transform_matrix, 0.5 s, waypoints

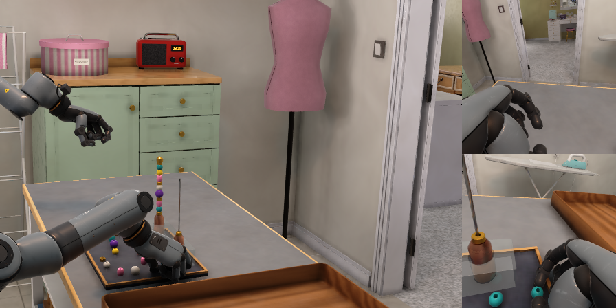R 579 -159 9, 21 38 -90, 81 -58 -6, 3, tips 17 31 108, 25 57 109, 6 44 75, -13 40 66. L 530 294 213, 26 -42 -87, -86 -51 -1, 10, tips 17 -28 107, 26 -64 109, 6 -44 75, -13 -40 66. Base. Camera 78 -1494 640, 42 88 -23, 90 -43 4
right matrix: 0.545 0.811 0.210 0.579 0.719 -0.582 0.380 -0.159 0.430 -0.056 -0.901 0.009; gripper: 0.003; thumb: 0.017 0.031 0.108; index: 0.025 0.057 0.109; middle: 0.006 0.044 0.075; ring: -0.013 0.040 0.066
left matrix: 0.438 -0.860 0.263 0.530 -0.748 -0.511 -0.424 0.294 0.499 -0.011 -0.866 0.213; gripper: 0.010; thumb: 0.017 -0.028 0.107; index: 0.026 -0.064 0.109; middle: 0.006 -0.044 0.075; ring: -0.013 -0.040 0.066
base: 0.000 0.000 0.000

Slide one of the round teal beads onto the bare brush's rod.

right matrix: 0.545 0.811 0.210 0.578 0.719 -0.582 0.379 -0.160 0.430 -0.056 -0.901 0.024; gripper: 0.000; thumb: 0.018 0.035 0.106; index: 0.025 0.053 0.107; middle: 0.006 0.044 0.070; ring: -0.013 0.040 0.061
left matrix: 0.442 -0.858 0.262 0.530 -0.747 -0.514 -0.422 0.294 0.497 -0.009 -0.868 0.213; index: 0.025 -0.064 0.109; middle: 0.006 -0.044 0.074
